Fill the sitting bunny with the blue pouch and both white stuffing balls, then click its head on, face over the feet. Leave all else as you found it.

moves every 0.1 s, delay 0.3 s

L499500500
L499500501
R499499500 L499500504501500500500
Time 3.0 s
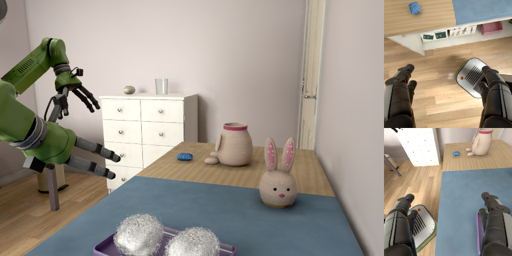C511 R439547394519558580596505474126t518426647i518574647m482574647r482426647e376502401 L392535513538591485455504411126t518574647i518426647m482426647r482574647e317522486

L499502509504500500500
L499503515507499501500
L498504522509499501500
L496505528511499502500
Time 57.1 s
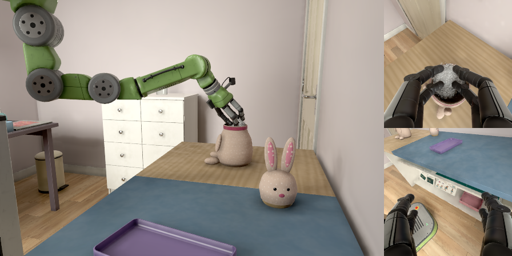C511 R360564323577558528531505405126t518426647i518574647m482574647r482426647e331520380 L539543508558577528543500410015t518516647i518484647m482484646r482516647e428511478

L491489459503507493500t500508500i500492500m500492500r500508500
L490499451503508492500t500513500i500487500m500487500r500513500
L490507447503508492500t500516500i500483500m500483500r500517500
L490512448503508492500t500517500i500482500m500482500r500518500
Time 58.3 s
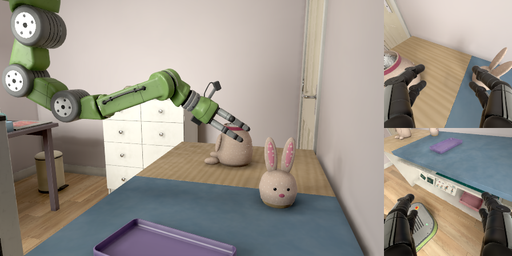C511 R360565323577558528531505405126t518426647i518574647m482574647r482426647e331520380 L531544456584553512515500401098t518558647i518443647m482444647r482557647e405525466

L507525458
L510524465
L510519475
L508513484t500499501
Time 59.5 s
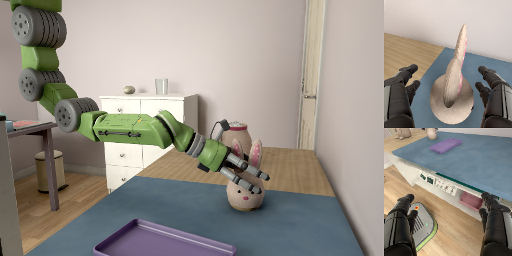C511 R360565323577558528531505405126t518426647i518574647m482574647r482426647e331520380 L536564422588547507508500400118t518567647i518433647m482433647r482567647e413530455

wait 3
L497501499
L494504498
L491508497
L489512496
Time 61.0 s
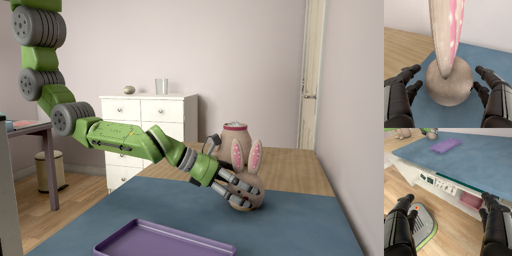C511 R360565323577558528531505405126t518426647i518574647m482574647r482426647e331520380 L531573420588547507508500400102t518559647i518441647m482441647r482559647e410533455

Lt500493500i500499500m500498500r500501500
Lt500492499
Lt500497500i500512500m500512500r500488501
Lt500486499i500534495m500535495r500468497
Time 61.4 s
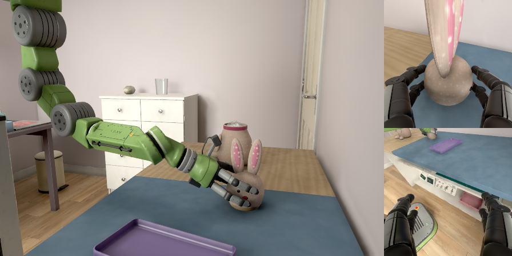C511 R360565323577558528531505405126t518426647i518574647m482574647r482426647e331520380 L531573420588547507508500400084t518552647i518452647m482449647r482552646e410533455

Lt500473496i500550487m500552487r500452489
L499498500t500468495i500549486m500551487r500448487
L499495500m500549487
L499490501499501500500
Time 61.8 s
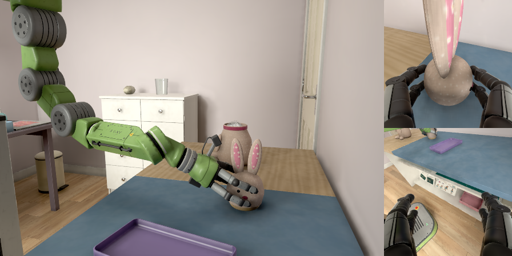C511 R360565323577558528531505405126t518426647i518574647m482574647r482426647e331520380 L531573420588547507508500400079t518549647i518453647m482451647r482551647e410533455

L499485501499503500500
L499482502500507500500
Re500499500 L498480502500511500500e492501510
L497480503500515500500
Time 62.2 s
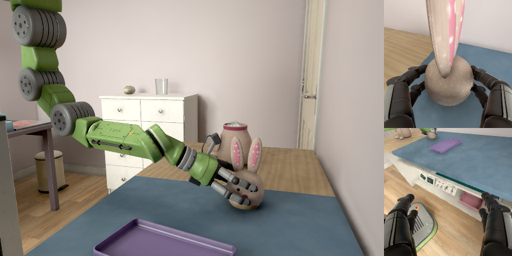C511 R360565323577558528531505405126t518426647i518574647m482574647r482426647e331520380 L531571420588547506507500400077t519548647i518455646m482452646r482551647e410533455

L497480503500518500500
L497481504500519500500
L496481503500519500500
L496481503499519499500
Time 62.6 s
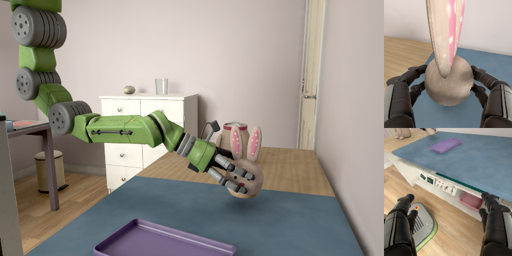C511 R360565323577558528531505405126t518426647i518574647m482574647r482426647e331520380 L530563420588547493492500400077t519548647i518455646m482452646r482551647e406532460

L495481503499520499500
L495483504500520500500
L494482503500520500500
L493482503500520500500
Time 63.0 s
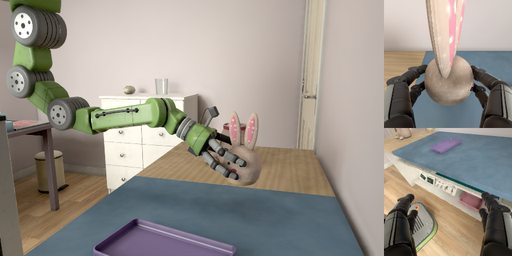C511 R360564323577558528531505405126t518426647i518574647m482574647r482426647e331520380 L528555420583547469465500406077t519548647i518455646m482452646r482551647e404530464

L493483503500520500500
L492483503500520501500
L492484503500520501500
L492484503500519500500
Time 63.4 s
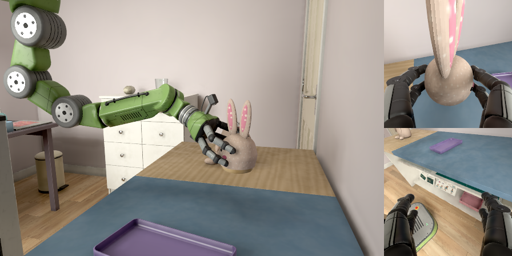C511 R360565323577558528531505405126t518426647i518574647m482574647r482426647e331520380 L526548421570546446439500421077t519548647i518455646m482452646r482551647e406528467

L492484503500519500500
L491484503500520501500
L491484503501520501500
L491484503501520501500
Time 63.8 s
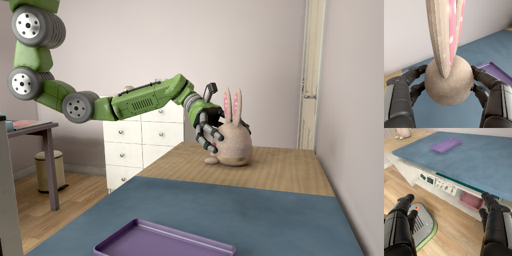C511 R360565323577558528531505405126t518426647i518574647m482574647r482426647e331520380 L522541421553546429419500441077t519548647i518455646m482452646r482551647e413525470

L492484503500520501500
L492485502500520501500
L492485502501520501500
L493485502501518500500
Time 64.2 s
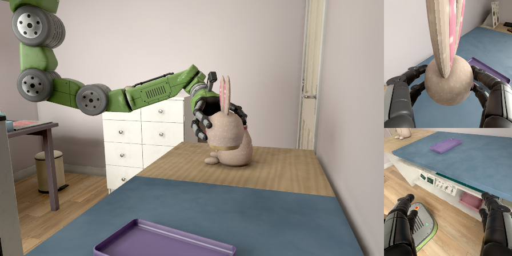C511 R360564323577558528531505405126t518426647i518574647m482574647r482426647e331520380 L518534422530546417406501466077t519548647i518455646m482452646r482551647e423519472

L494485502501516500500
L495490501500511501500
hold
hold
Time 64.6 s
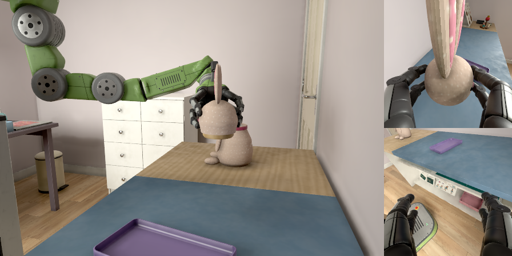C511 R360564323577558528531505405126t518426647i518574647m482574647r482426647e331520380 L514527422506546412400501494077t519548647i518455646m482452646r482551647e434510474

L498499501501500500500
hold
L499500500 B500501500
B498506500
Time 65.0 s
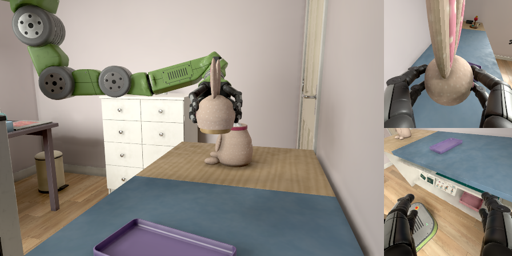C511 R360564323577558528531505405126t518426647i518574647m482574647r482426647e331520380 L513525423497546411400500504077t519548647i518455646m482452646r482551647e439506474

B496515500
B493526499
B491535499
B489543500
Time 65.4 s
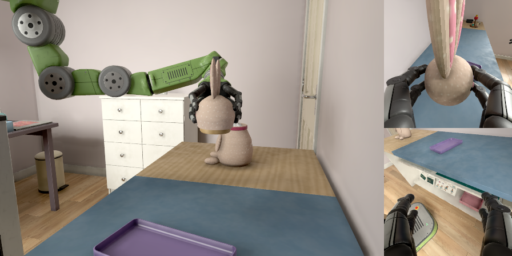C511 R360565324577558528531505405126t518426647i518574647m482574647r482426647e331520381 L513525423497547412400500504077t519548647i518455646m482452646r482551647e439506475

B487549500
B485555499
B484558499
B484561500
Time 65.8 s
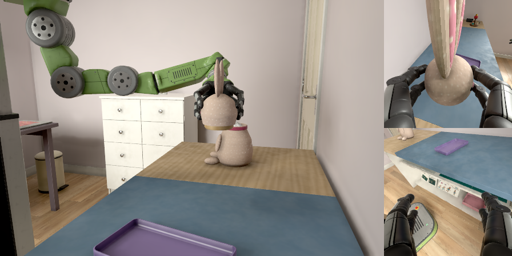C511 R364565338577558528531505405126t518426647i518574647m482574647r482426647e335520395 L517525437497547412400500504077t519548647i518455646m482452646r482551647e443506489

L499499501 B484563500
B484562499
B484559499
B485555499
